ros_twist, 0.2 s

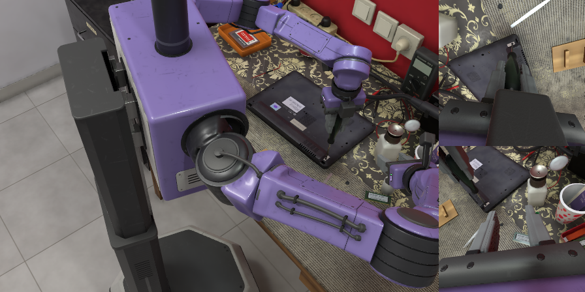R 511 -169 178, 20 79 -58, 97 -24 0, 42. L 447 -13 162, -1 -1 -100, -98 20 0, 23. Base. Camera -107 -685 1096, 21 59 -78, 94 -34 -1

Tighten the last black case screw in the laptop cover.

right_twist: {linear: {x: 0.000, y: 0.000, z: 0.000}, angular: {x: 0.00, y: 0.00, z: 0.00}}
right_gripper: {position: 0.042}
left_twist: {linear: {x: -0.002, y: -0.001, z: 0.000}, angular: {x: 0.01, y: -0.01, z: -2.23}}
left_gripper: {position: 0.000}
cmd_vel: {linear: {x: 0.000, y: 0.000}, angular: {z: 0.00}}
